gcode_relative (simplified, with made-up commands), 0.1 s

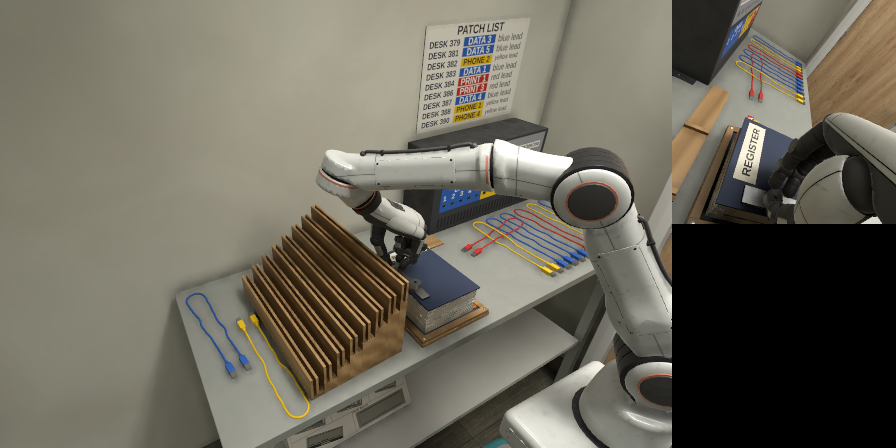R 522 235 126, 0 -2 -100, -22 -98 2, 13, tips 20 50 176, 33 83 177, 9 84 177, -14 59 83, -30 58 76. Base. Camera -99 695 705, 76 -37 -53, -45 -89 -1

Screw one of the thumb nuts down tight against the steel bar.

G91 G1 X0.5 Y0.9 Z0.0 A-0.1 B0.1 C-5.4 S10.1
M100 (little) -0.5 -1.2 1.0
